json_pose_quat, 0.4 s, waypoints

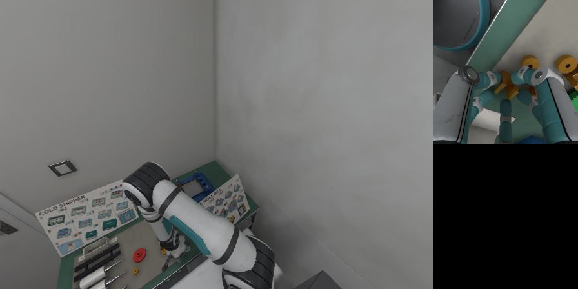R 383 150 45, 9 -9 -99, 95 -28 11, 35, tips 0 -25 147, 25 -8 146, 15 21 147, -15 21 147, -25 -8 146. Base. Camera 15 141 1033, 67 -44 -60, -55 -83 0
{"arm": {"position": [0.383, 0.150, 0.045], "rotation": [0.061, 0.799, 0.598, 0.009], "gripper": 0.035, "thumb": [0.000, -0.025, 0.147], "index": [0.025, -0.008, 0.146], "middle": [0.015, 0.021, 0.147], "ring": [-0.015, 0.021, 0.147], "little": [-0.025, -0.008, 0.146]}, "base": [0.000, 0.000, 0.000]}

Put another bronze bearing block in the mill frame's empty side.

{"arm": {"gripper": 0.011, "thumb": [0.000, -0.021, 0.146], "index": [0.015, -0.005, 0.146], "middle": [0.011, 0.015, 0.146], "ring": [-0.010, 0.014, 0.146], "little": [-0.016, -0.005, 0.146]}}
